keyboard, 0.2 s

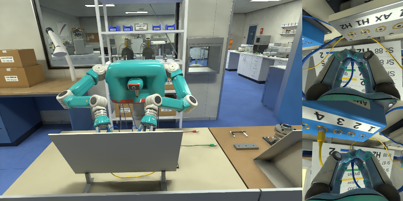R -231 463 663, 26 72 -65, 84 -50 -21, 4, tips 0 -3 120, 6 0 123, 0 14 121, -14 0 121. L -41 465 663, -22 72 -66, 84 49 25, 4, tips 0 3 120, 5 0 123, 0 -14 121, -14 0 121. Base. Camera 582, -1 36 93, 100 2 0

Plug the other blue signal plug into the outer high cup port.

R> d1 f3 s1 x4 L> a1 f3 x4
